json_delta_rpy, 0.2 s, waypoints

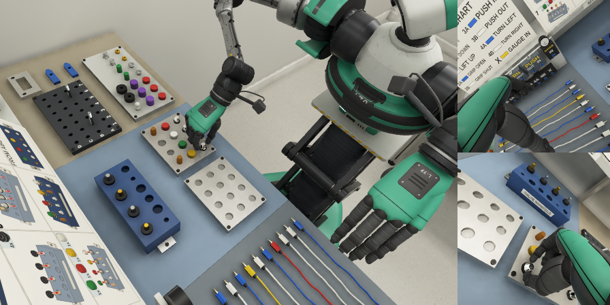R 447 -221 39, 0 0 -100, 100 0 0, 10, tips 15 29 124, 15 64 125, 6 44 74, -10 40 66, -21 39 60. L 475 181 296, 0 0 -100, -100 0 0, 96, tips 15 12 123, 21 -106 124, 4 -106 125, -13 -107 122, -28 -104 102. Base. Camera 814 157 727, -47 -37 -80, -74 66 13

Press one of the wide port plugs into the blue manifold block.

{"right": {"position": {"x": -0.1, "y": 0.3, "z": -0.8}, "thumb": {"thumb_x": 0.0, "thumb_y": -0.1, "thumb_z": 0.0}, "index": {"index_x": -0.3, "index_y": 1.1, "index_z": 0.3}, "middle": {"middle_x": 0.1, "middle_y": -0.1, "middle_z": 0.3}, "ring": {"ring_x": 0.0, "ring_y": 0.6, "ring_z": -0.2}, "little": {"little_x": 0.2, "little_y": 0.0, "little_z": 0.2}}, "left": {"position": {"x": 0.1, "y": 0.0, "z": -0.1}}, "base": {"forward": -0.1, "left": 0.0, "turn_left": 0.0}}
